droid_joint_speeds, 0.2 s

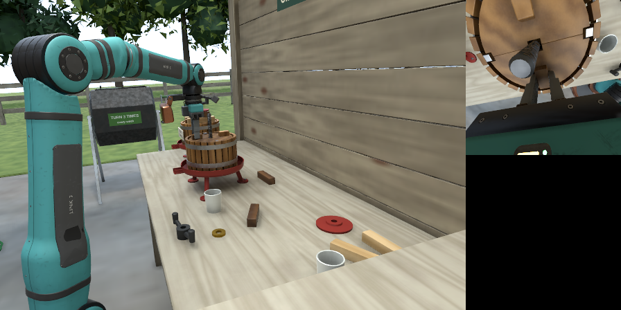R joints -27 5 94 0 81 -133, 639 290 223, 0 0 -100, -34 -94 0, 21. Camera 2 -716 457, 61 75 -26, 77 -64 -5

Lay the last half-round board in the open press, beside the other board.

[0.00, 0.00, 0.00, 0.00, 0.00, 0.00, 0.56]
